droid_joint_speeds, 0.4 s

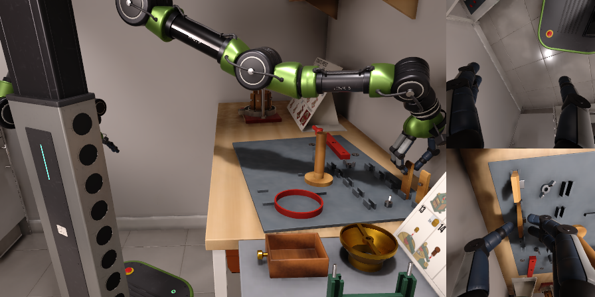R joints 85 57 36 28 -66 147, 209 -928 981, 11 13 -98, -60 80 4, 22, tips 0 -20 145, 12 19 147, -12 19 147. L joints 0 -43 129 0 -109 0, 191 220 796, 30 0 -95, -95 0 -30, 126, tips 0 75 145, 12 -74 147, -12 -74 147. Torso joints 651. Base. Camera -684 -927 1339, 80 49 -36, 51 -86 -4

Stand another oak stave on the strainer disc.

[0.00, -0.01, 0.01, 0.00, 0.00, 0.00, 0.90, 0.000, 0.011, 0.000, 0.000, -0.013, 0.000, 0.000, -0.014, 0.002, 0.00, 0.00, 0.00, 0.00, 0.00, 0.00, 0.00, 0.000, 0.000, 0.000, 0.000, 0.000, 0.000, 0.000, 0.000, 0.000, 0.000, 0.000, 0.000, 0.000]
